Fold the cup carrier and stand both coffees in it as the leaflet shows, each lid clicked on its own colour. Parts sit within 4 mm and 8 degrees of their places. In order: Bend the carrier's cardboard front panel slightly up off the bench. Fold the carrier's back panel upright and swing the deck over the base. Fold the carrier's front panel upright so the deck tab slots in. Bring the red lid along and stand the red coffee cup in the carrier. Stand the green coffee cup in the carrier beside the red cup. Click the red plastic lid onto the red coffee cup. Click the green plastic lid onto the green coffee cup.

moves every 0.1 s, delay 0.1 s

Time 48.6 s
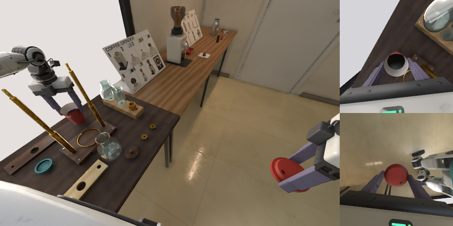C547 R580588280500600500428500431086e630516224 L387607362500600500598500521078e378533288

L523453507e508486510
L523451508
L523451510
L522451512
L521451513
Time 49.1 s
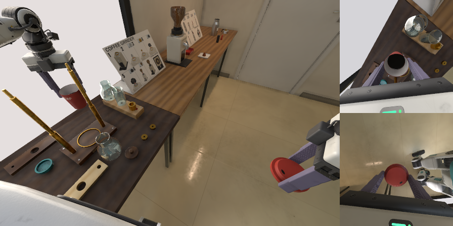C547 R580588280500600500428500431086e630516224 L400582366501600499598500521078e384526296

L519452516
L518455519
L521462516
L527470510501500501500
L537480501
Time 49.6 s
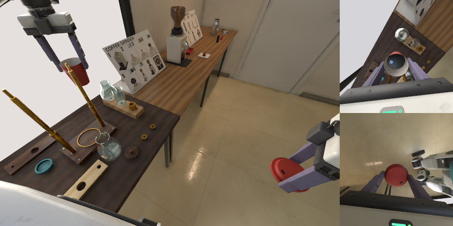C547 R580588280500600500428500430086e630516224 L411559374501600499598500521078e399516306

L545488493e508492503
L550496486e503493499
L551502482e502494499
L550507478e501498500
L548509476e501500500
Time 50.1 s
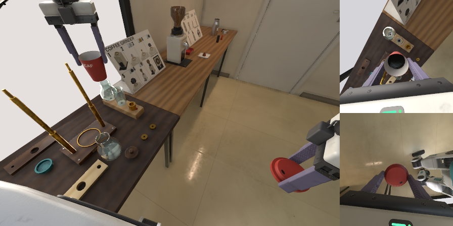C547 R580588280500600500428500430086e630516224 L436555368499600500598501521078e401512306

L546512473
L544514471
L543515469
L542516468
L541516466
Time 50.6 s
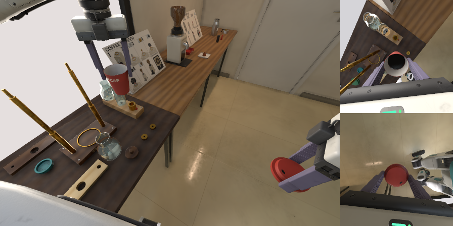C547 R580588280500600500428500431086e630516224 L460562352500600500598500521078e403514308

L540517466
L538517465
L538518464e516499508
L537518464e518497508
L536518464
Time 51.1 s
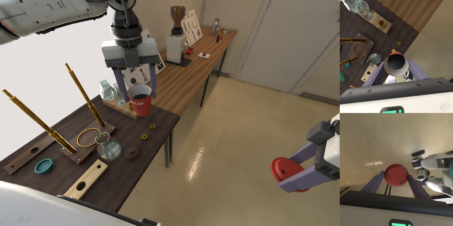C547 R580588280500600500428500431086e630516224 L481572333500600500598500521078e411514312

L536518463
L535518463
L534518463
L533518464
L529516468
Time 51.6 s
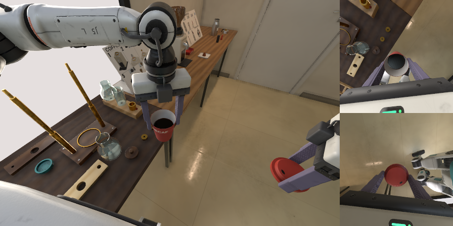C547 R580588280500600500428500431086e630516224 L500582312500600500598500521078e427515317

L524514474
L517510481
L511506487
L506503493
hold
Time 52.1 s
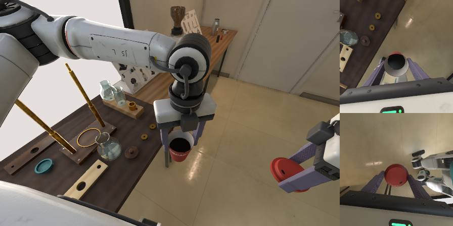C547 R580588280500600500428500430086e630516224 L510588301500600500598500521078e437517319

hold
hold
L500499500501500500500 B498500502
B492500506
L499499500 B484500513
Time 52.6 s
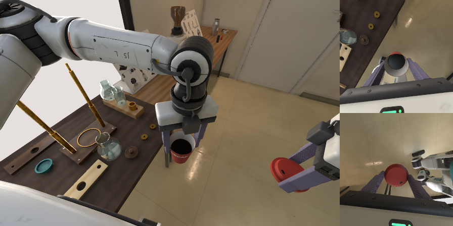C547 R580588280500600500428499431086e630516224 L510588300500600500598500521078e437517318

B475500520
B467499527
B460498533
B454498539
R499500500 B448498544
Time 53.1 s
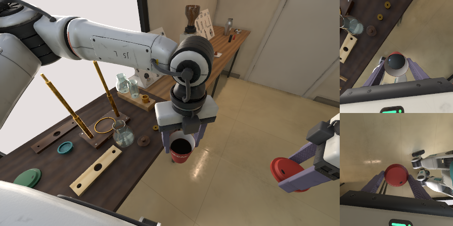C547 R580588280500600499428499430086e629516224 L510588301500600500598500521078e435517315

L499499500 B442498548
B437497552
B434497555
B432496557
B431496558
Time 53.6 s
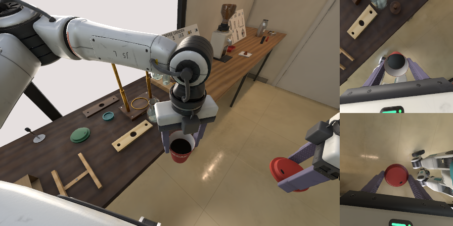C547 R580588280500600500428500431086e629516224 L510588301500600500598500521078e434517314

B430496559
B430496558
B432496556
B435497554
B439497552
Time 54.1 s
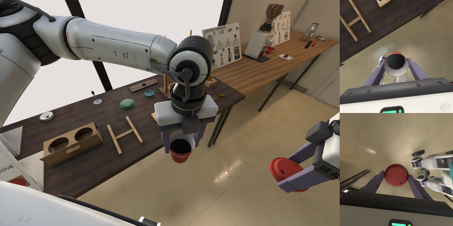C547 R580588280500600500428500431086e629516224 L510588301500600500598500521078e434517314

B443498548
B448498543
B454498538
B462499532
B469499526
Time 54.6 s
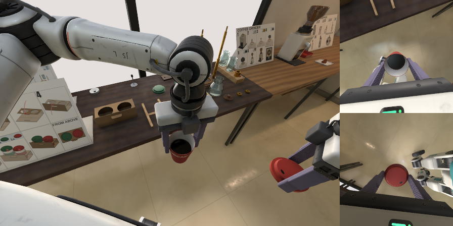C547 R580588280500600500428500431086e630516225 L510588301500600501598500521078e435517317

R501500501 B477500520
R501500500 L501500500 B485500513
B493500506
hold
hold
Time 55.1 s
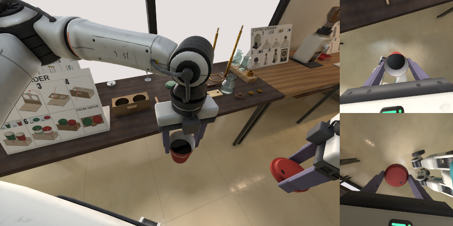C547 R580588280500600500428500431086e630516224 L510588301500600501598500521078e437517319

hold
hold
hold
B504500504
B512500514
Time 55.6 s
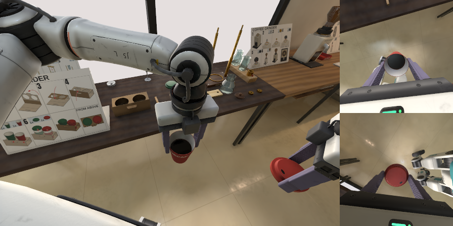C547 R580588280500600500428500431086e630516225 L510588301500600500598500521078e437517319

B522500526
B532501537
L499500501 B541502547
R499500502 B549503556
B555503564
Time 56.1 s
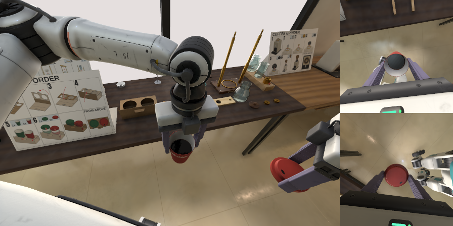C547 R580588280500600500428500430086e631516231 L510588301500600501598500521078e435517321

B560504570
B564504574
B566505576
B567505577
B566505577
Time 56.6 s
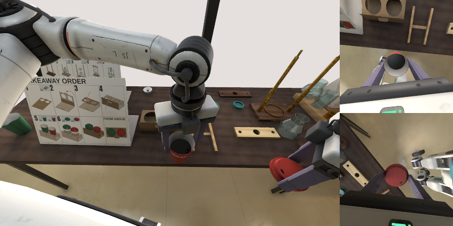C547 R580588280500600500428499430086e631516232 L510588301500600500598500521078e435517321

B563504574
B559504570
B554503563
B548503556
B540502547
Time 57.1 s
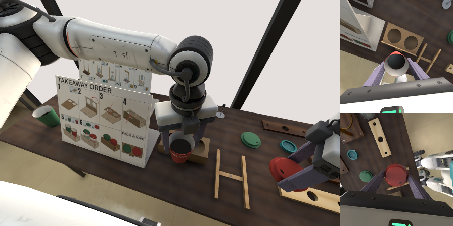C547 R580588280500600499428499430086e631516230 L510588300500600500598500521078e435517320

B532501537
L500499499 B522500525
R501500498 B512500514
L501499499
hold
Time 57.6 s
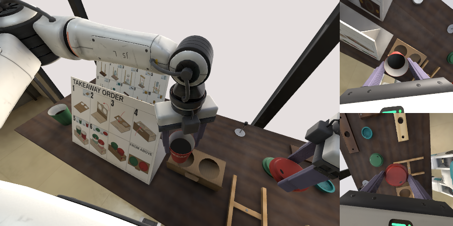C547 R580588280500600499428499431086e630516224 L510588301500600500598500521078e437517318

hold
hold
hold
hold
L507500498500501500500
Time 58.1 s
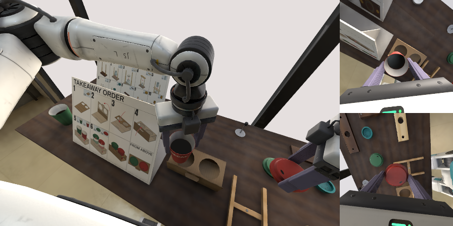C547 R580588280500600500428500431086e630516224 L510588301500600500598500521078e437517319

L516500497
L525500495500502500500
L531501494500503500500
L537504492500504500500
L540507492500504499500
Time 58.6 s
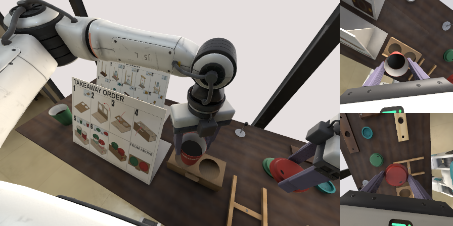C547 R580588280500600500428500431086e630516224 L522589298499600500599501517078e452518318

L536510493500503499500
L527512494500503499500
L517512497
L509511499500502499500
L503506499
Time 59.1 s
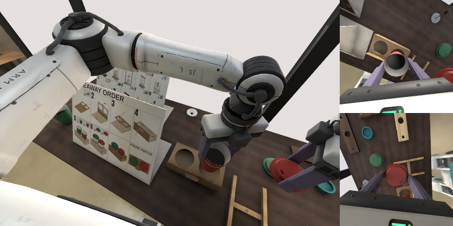C547 R580588280500600500428500430086e630516224 L537595295500600500599500512078e465522316

hold
L500499500
hold
L500501500
L500506500500500501500
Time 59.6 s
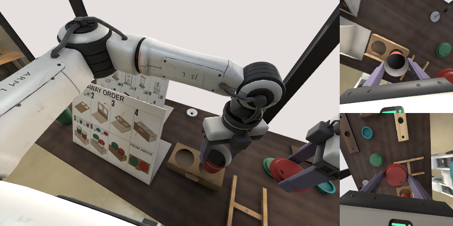C547 R580588280500600500428500431086e630516224 L537596295500600500599500511078e465522316

L500513500
L500520501
L500524500
L500525500
L500523500
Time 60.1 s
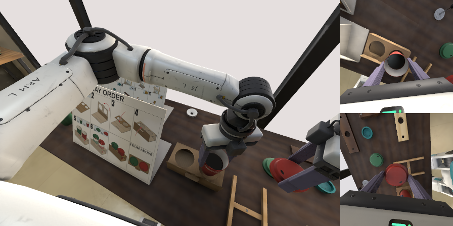C547 R580588280500600500428500431086e630516224 L537606295499600500599501511078e466528316

L500520500
L500517500
L500513500
L500510500500500500511
L500505500
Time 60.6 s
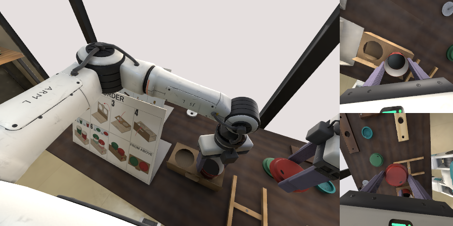C547 R580588280500600500428500431086e630516224 L537616295499600500599501511078e467532316

hold
hold
hold
hold
hold
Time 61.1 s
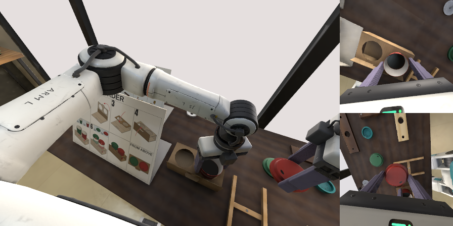C547 R580588280500600500428500431086e630516224 L537616295500600500599500511089e467533316

hold
L500489500
L500476500500500500509
L498463500e495475500
L494454500500499500500e491471500
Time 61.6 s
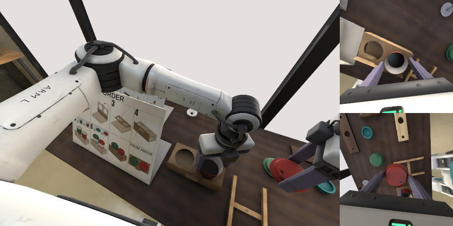C547 R580588280500600500428500431086e630516224 L537609295500600500599500511089e466527316

L485450501500498500500
L475453502500497501500
L466459502500497501500
L459466502500497500500
L452474503500497500500
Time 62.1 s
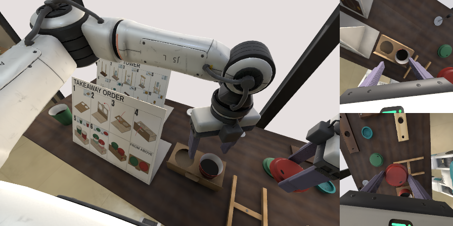C547 R580588280500600500428499431086e630516224 L525585296500600500599500515089e450514318

L448480504500497501500
L446485503499497501500
L445489503499497501500
L445493504500497501500e444501488
L444495504500497501500e443504483
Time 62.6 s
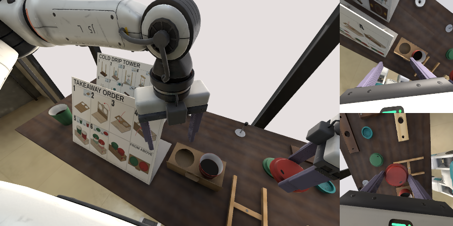C547 R580588280500600500428499431086e630516224 L496575298501600500598499521098e420512315

L444497505499497501500e444508478
L444498506499497501500e444512473
L445498508e447513468
L445497510500498501500e451514464
L445497513500497501500e457517462
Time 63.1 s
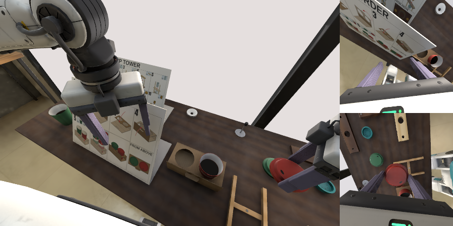C547 R580588280500600500428499431086e630516224 L467573302501600500597499525098e389519299

L446497515499497501500e462517461
L446498518499497501500e468517461
L447497520500497501500e475515464
L448497522500497501500e481514469
L449497524500497501500e486511474
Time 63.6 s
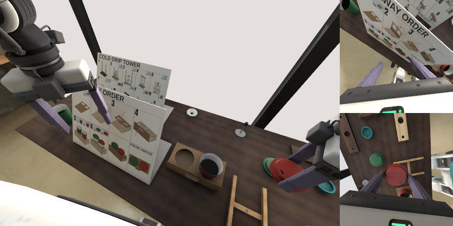C547 R580588280500600500428499431086e630516224 L438571312501600500595499531098e372528279

L450498527500497502500e490508480
L451497529500497502500
L452497531500497501500
L453498533501497501500
L454498535501497501500
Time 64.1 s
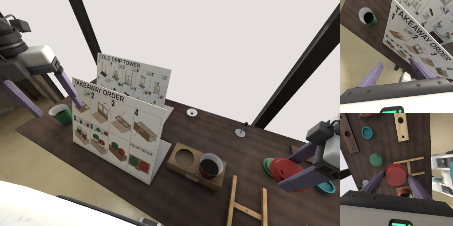C547 R580588280500600500428500431086e630516224 L412569327501600500593499536098e369531272

L455499536500497501500
L455502536500497501500
L456505536501497501500
L457510536501497502500
L458516536500497502500e511494519
